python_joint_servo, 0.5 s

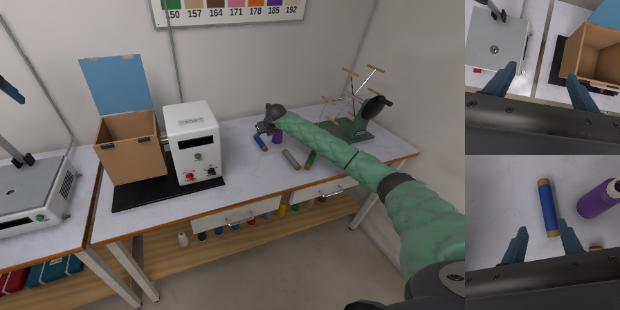R joints 42 48 -41 88 -137 69 25, 933 -462 977, 53 -5 -85, 0 -100 6, 48. L joints 69 58 -45 112 -114 98 42, 799 380 1354, 50 0 -87, 1 -100 0, 80. Torso joints 830. Camera 145 -27 1598, 72 -24 -65, -32 -95 0
right.servo_j([0.735, 0.837, -0.715, 1.533, -2.392, 1.204, 0.441])
right.gripper.move(0.048)
left.servo_j([1.209, 1.007, -0.777, 1.951, -1.984, 1.712, 0.737])
left.gripper.move(0.080)
torso.move(0.830)

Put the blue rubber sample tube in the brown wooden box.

right.servo_j([0.744, 0.817, -0.723, 1.486, -2.403, 1.198, 0.436])
left.servo_j([1.208, 1.008, -0.776, 1.952, -1.983, 1.712, 0.737])
